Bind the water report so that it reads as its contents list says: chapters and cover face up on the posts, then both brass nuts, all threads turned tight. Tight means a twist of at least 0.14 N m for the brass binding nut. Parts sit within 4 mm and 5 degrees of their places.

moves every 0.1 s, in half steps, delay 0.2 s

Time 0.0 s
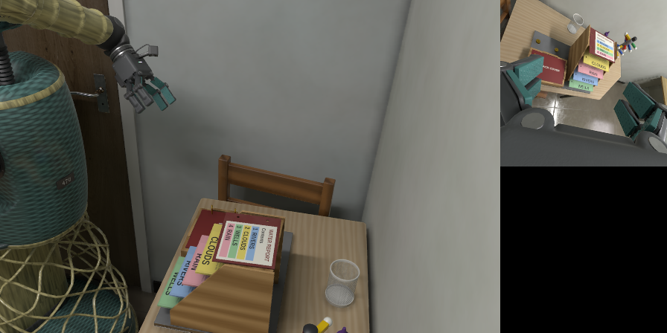C533 R448635523560565454471464411112e377550445

hold
R500496500
R500488500e500488500
R500476500e502476500
R500466502e502464502
R500458502e500460500
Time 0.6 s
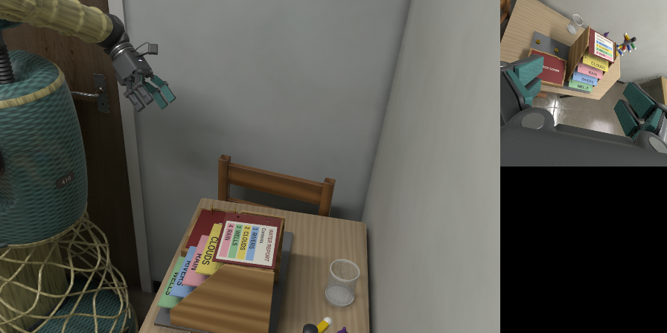C533 R448631523560565454471464411112e377547445

R500450500e496456499
R500448500e493456497
R500456500e498458500
R500458500e500460500
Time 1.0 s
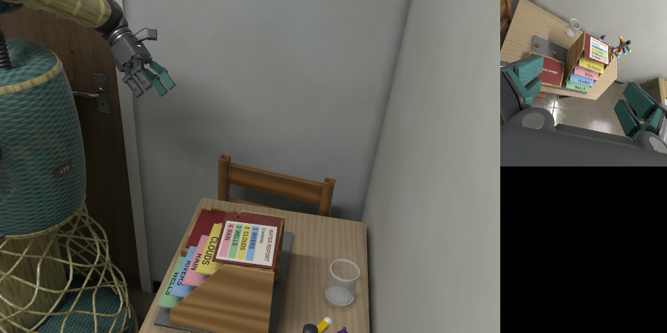C533 R448622523560565454471464411112e376538444

R500462500e502460500
R500462500e500460502
R500460500e500460500
R500460502e500460500
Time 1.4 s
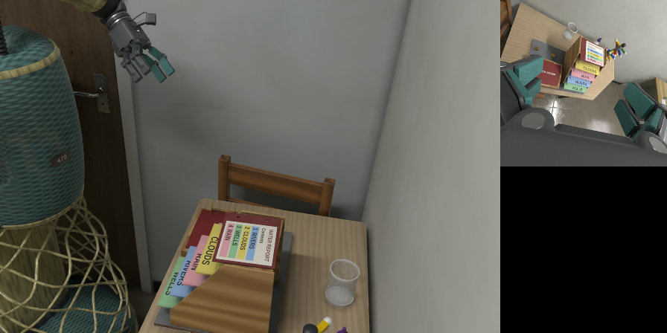C533 R448612523560565454471464411112e376529444

R500460502e500460500
R500464500e502460502
R500460500e500460500
R500460500e500460500
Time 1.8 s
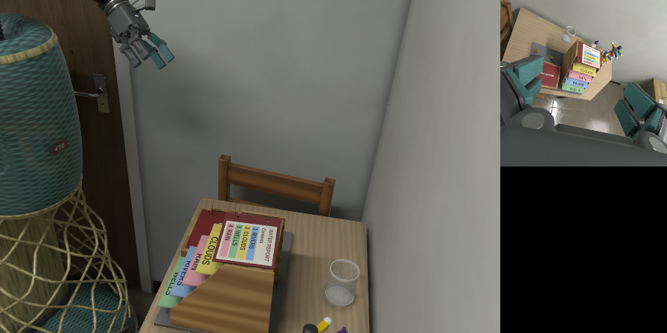C533 R448603523560565454471464412112e376520444

R498460500e500460500
R500462500e500460500
R500462500e500460500
R500462502e502460502
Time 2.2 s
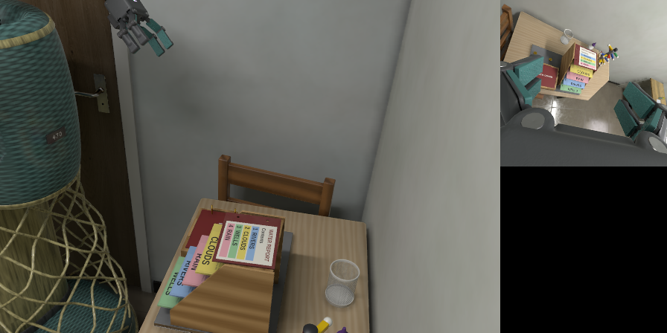C533 R448595523560565454471464411112e376511444

R500466502e504460501
R500476500e507466503
R500488500
hold
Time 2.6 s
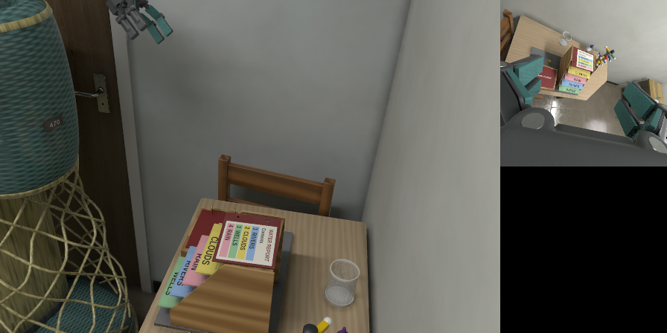C533 R448588523560565453471464412112e377503445

hold
hold
hold
R504500499500500500460
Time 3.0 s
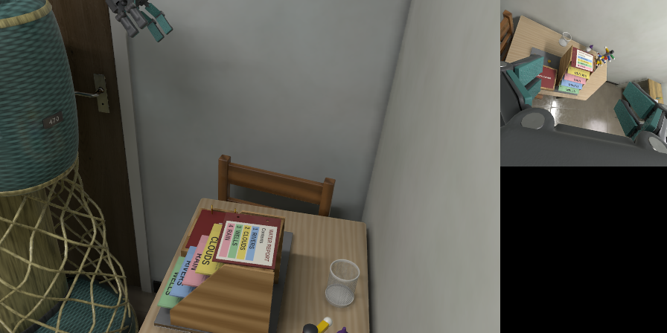C533 R448588523560565454471464411112e377502445

R520508487498494498460
R542516471493488497460
R567528454489482496460
R586538443487478494460
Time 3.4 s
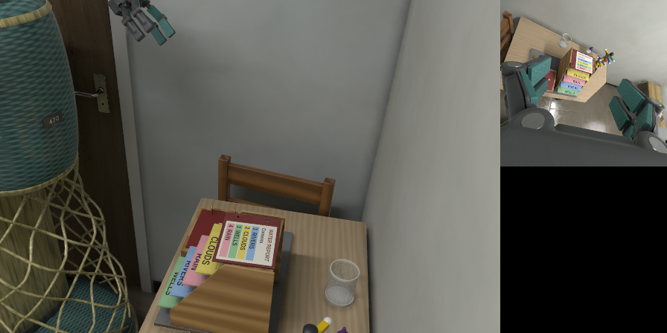C533 R452590520562564455474462411074e379504442

R591546436485476494468
R588550435485476494500e534542446
R584556435483474493500e534546448
R578566434480476491500
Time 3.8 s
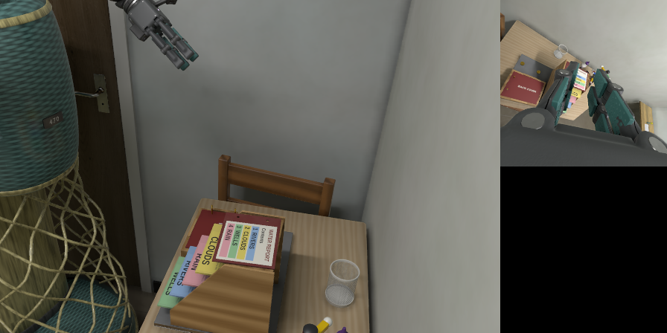C533 R471599507572557460488453412027e385512432

R570576434478478491500
R562584437476478492500
R551592439476478492500
R539598441476480492500
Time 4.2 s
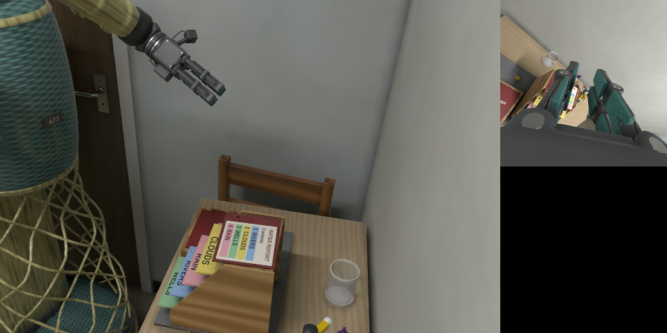C533 R489618491582545465500438421027e393522424

R527602443474482492500
R516608449470482491500
R503612455470484491500
R489614461470486493500
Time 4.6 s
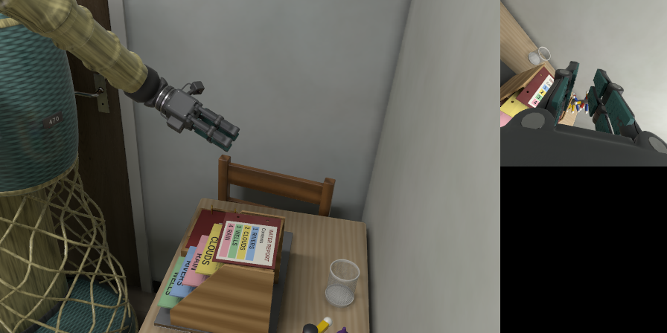C533 R494638480589534469506425434027e405534420

R474614466468486493500
R463612472468486493500
R450608480470488493500e577580534
R441604486470490493500
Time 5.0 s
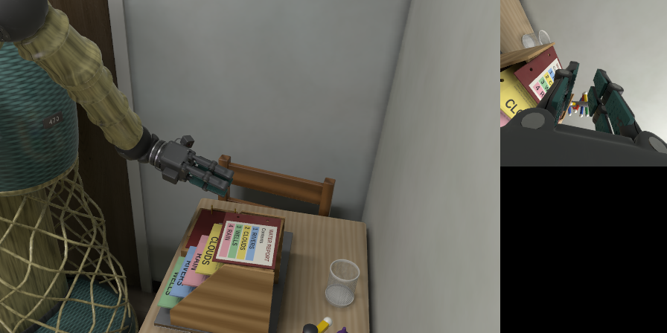C533 R487666471594521474508410456027e420549422

R432598491468492493500
R422592497468492493500
R415582502470492493500e568612556
R416572508475494494500e552618532
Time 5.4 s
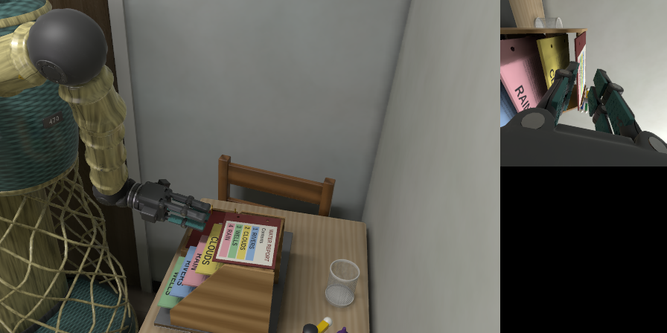C533 R471687470597510478505402478027e437570432

R441554512483496497500e510618452
R473532507492498499500e463606376
R487514494494500499500e434592349
R490506491493500497500e443572390
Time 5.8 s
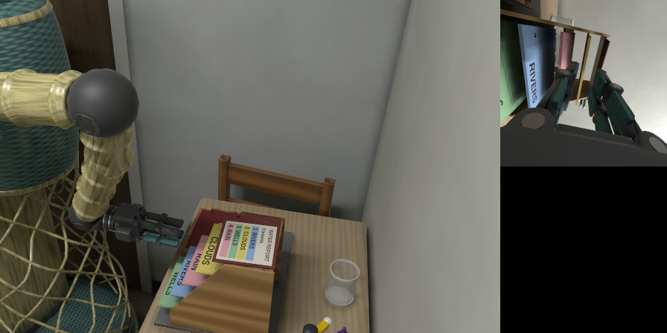C533 R460697472598505480503401489027e439595423

R493506497e471540450
R495508505496498499500e491522483
R494510503496498499500e494522491
R492512499496498499500e491526485
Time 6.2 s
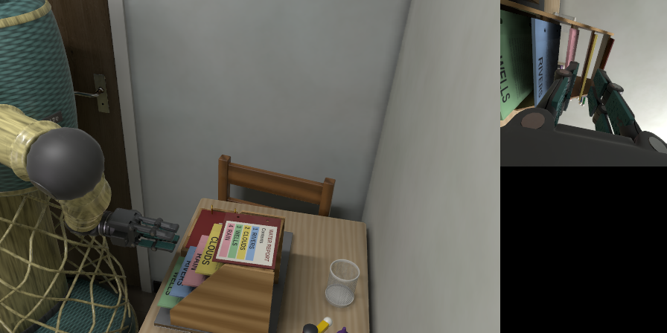C533 R458699472598503480502400493027e432606408

R489512498496498499500e489528484
R490512500496498499500e488532480
R492512503496498499500e487534480
R492512501496500499500e487532482
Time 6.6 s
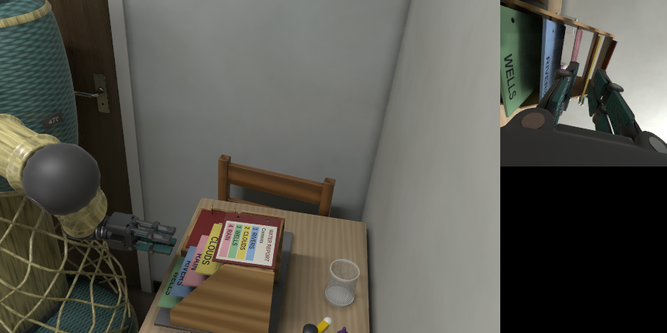C533 R456702471598501481501400497027e430612405

R494514499496500499500
R513514496496498499500e479528469
R534516494e465528459
R527510493e477514473
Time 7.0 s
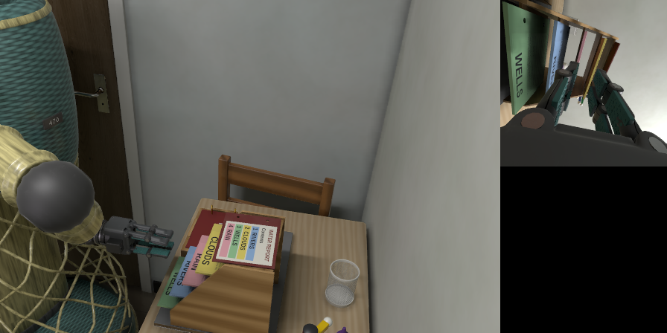C533 R456704471598500482500400500027e426619400

R510504498e492504491
hold
hold
hold
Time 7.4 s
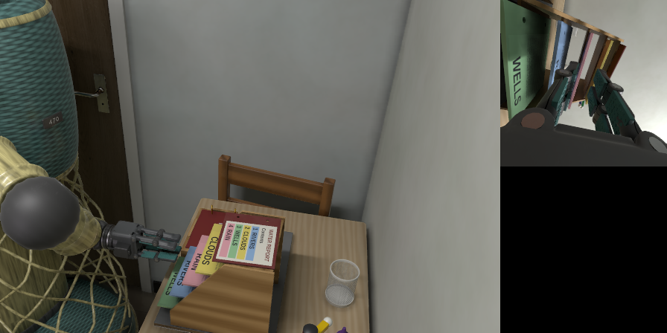C533 R460706471598500482500400500027e423621397

hold
R522502498e485506482
R544504495e473514472
R555506491e483504481
